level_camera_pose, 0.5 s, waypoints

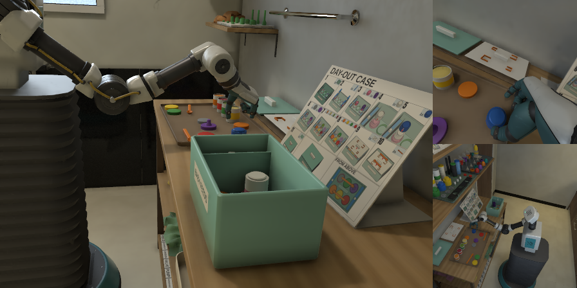R 92 322 1176, -9 94 33, 97 0 25, 42, tips 15 8 124, 15 86 125, 6 43 74, -10 41 66, -21 39 60. Base. Camera 1186, 2 34 94, 100 -4 0
R523581544491594533597500525042t500500500i500500500m500500500r500500500l500500500 B500500500

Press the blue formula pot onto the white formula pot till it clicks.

R523591544491594533597500525042m500500499
